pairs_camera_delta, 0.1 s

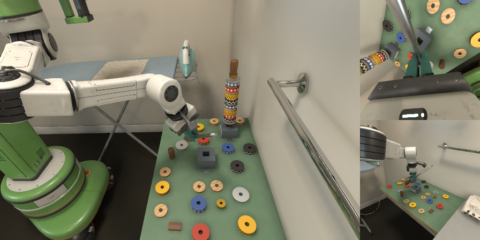R 47 55 693, 40 62 68, -67 70 -23, 11. Base. Camera 640, -9 -78 -62

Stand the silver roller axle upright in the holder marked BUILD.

position x=+7 y=-11 z=-1 rotation rx=-6.1 ry=-1.1 rz=-7.0 grip=-11 | base forward=+0 left=+0 turn_left=+0.0
